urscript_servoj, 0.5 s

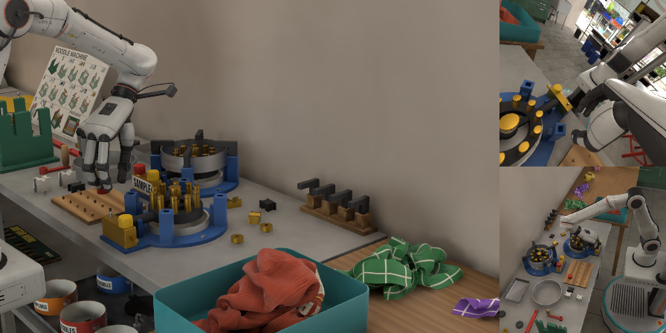R joints -12 21 99 -48 125 131, 454 48 924, -5 -2 -100, -95 -31 5, 44, tips 21 34 177, 34 99 178, 9 99 178, -14 57 94, -30 55 84. Torso joints 437. Base. Camera -455 -1437 1513, 64 70 -31, 74 -68 -1
servoj([-0.2133, 0.3591, 1.7211, -0.8389, 2.1885, 2.2817])
rq_move(173)
set_thumb([0.021, 0.034, 0.177])
set_index([0.034, 0.099, 0.178])
set_middle([0.009, 0.099, 0.178])
set_ring([-0.014, 0.057, 0.094])
set_little([-0.030, 0.055, 0.084])
set_torso([0.437])
set_base([0.000, 0.000, 0.0000])

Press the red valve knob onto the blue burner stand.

servoj([-0.4400, 0.5465, 1.4799, -0.9130, 2.2605, 2.1814])
rq_move(172)
set_thumb([0.021, 0.033, 0.177])
set_little([-0.030, 0.055, 0.085])
set_base([0.000, 0.000, 0.0001])
